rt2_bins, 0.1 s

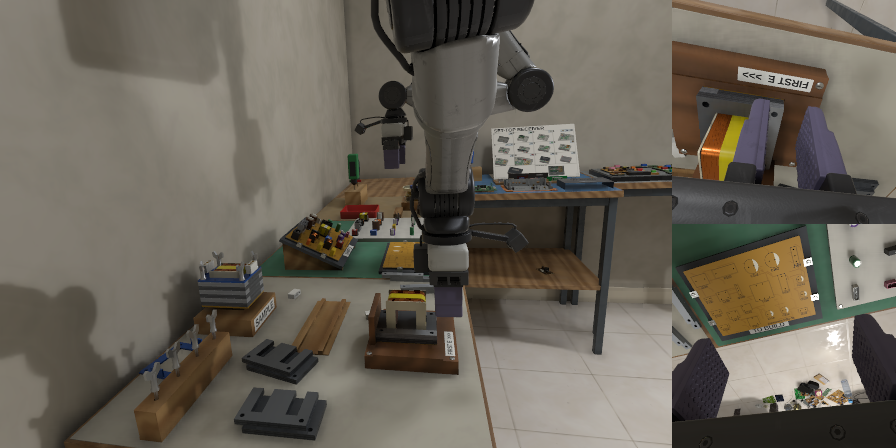R 142 -260 253, 0 0 -100, 1 -100 0, 94. L -26 265 94, -2 0 -100, -10 99 0, 24. Base. Camera -59 857 379, 32 -92 -25, -95 -31 -7

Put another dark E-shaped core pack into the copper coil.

0 128 128 128 128 128 128 0 136 138 133 128 128 128 83 128 128 128
